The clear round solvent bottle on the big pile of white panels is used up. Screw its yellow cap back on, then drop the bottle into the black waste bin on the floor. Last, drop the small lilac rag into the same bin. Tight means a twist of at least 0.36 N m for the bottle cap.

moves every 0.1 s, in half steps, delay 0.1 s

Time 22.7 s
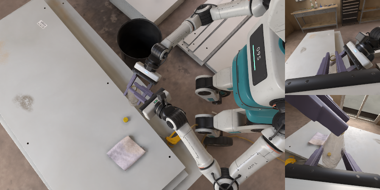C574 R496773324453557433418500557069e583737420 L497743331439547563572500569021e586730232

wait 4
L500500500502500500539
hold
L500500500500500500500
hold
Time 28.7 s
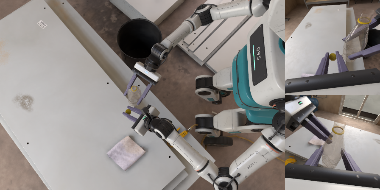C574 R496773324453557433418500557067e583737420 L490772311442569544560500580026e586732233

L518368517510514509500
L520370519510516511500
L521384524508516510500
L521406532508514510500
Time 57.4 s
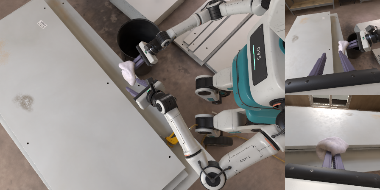C574 R490799375432561460452504588006e601745433 L497755337452570552573500568050e569716239

R516504628504530491500 L500500498
R515502629502530492500
R518502628502530492500
R518502628504530493500
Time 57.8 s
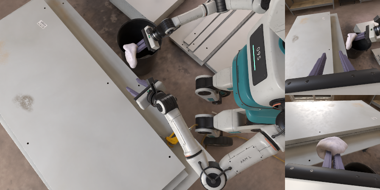C574 R493800403429566477473504596006e610744443 L497755337452571552573500568050e569716239

R518502628503530495500
R518502628503532497500
R518502628505532497500
R518504628505532497500
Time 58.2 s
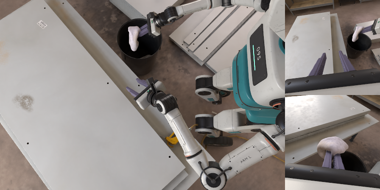C574 R497800431428569495495503600006e617742450 L497755337452571552573500568050e570716239

R518522620503530497500
R517548607502526499500e506502500
R511580579502518499500e493512486
R506604549e478520472
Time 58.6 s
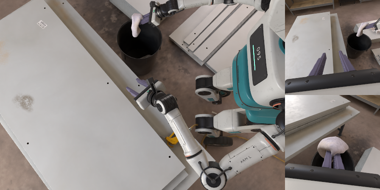C574 R501807456430571510515501599006e621740452 L497755337452571552573500568050e570716239

R504612526e468522463
R503608513e457516458 Le498492500
R502586507
R500560506
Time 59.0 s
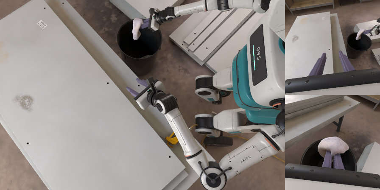C574 R502831461431571511517500599006e614744446 L497755337452571552573500568050e569715239

R499532504
hold
hold
hold
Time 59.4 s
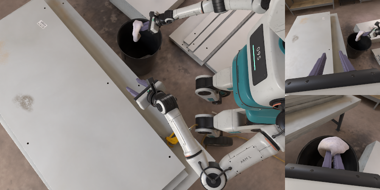C574 R502836462430571512517500599006e608744442 L497755337452571552573500568050e569715238

hold
R500500502
hold
hold
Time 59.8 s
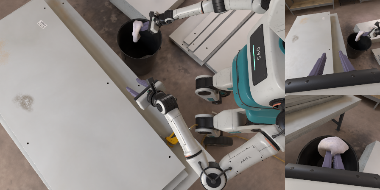C574 R502836462431571512517500599006e608744442 L497755337452571552573500568050e569715238

hold
hold
hold
hold
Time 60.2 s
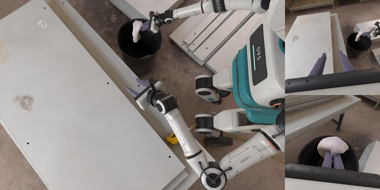C574 R502836462431571512517500599006e608744442 L497755337452571552573500568050e569715238

hold
hold
hold
hold
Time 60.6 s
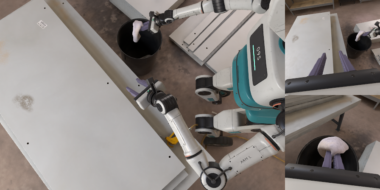C574 R502836462431571512517500599006e608744442 L497755337452571552573500568050e569715238

hold
hold
hold
hold
R500500500500502500540
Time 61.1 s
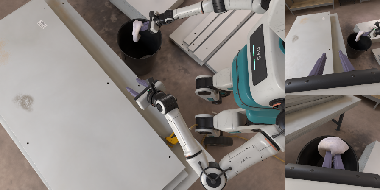C574 R502836462431571512517500599006e608744442 L497755337452571552573500568050e569715238

R500500500500502500540
R500502500500500500540
R500502502500500500540
R500500502500500500540
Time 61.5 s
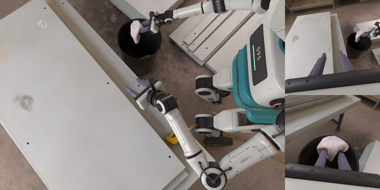C574 R502836462431571512517500599043e608744442 L497755337452571552573500568050e569715238

R500500500500500500540
R500500500500500500540
R500500500500500500530
hold
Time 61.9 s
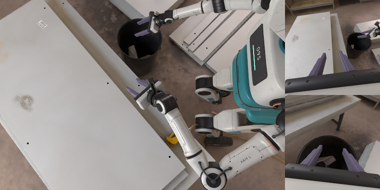C574 R502836462431571512517500599088e608744442 L497755337452571552573500568050e569715238

hold
R509492496
R524478494
R538458495
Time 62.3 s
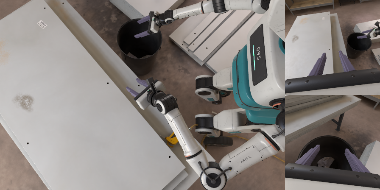C574 R502836462431571512517500599099e610744442 L497755337452571552573500568050e569715238

R545438495
R545420495
R543406494
R535412492
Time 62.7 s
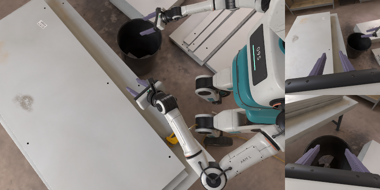C574 R512823461431571512517500599099e627745449 L497755337452571552573500568050e569715238

R522434493e535472531
R512462495e517480521
R505486497e506492510
Re501498502
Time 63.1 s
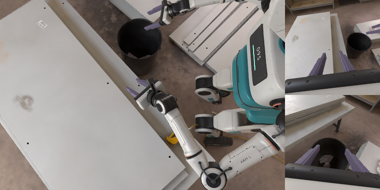C574 R517808459431571512517500599099e636739456 L497755337452571552573500568050e569715238

hold
hold
hold
hold
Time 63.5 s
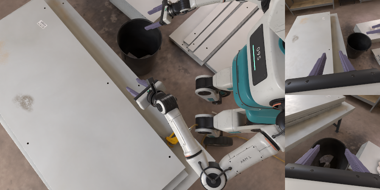C574 R517808459431571512517500599099e636739456 L497755337452571552573500568050e569715238

hold
hold
hold
hold
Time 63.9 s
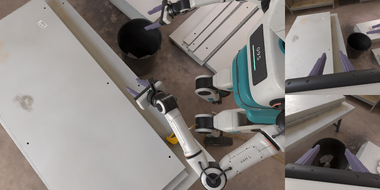C574 R517808459431571512517500599099e636739456 L497755337452571552573500568050e569715238

done
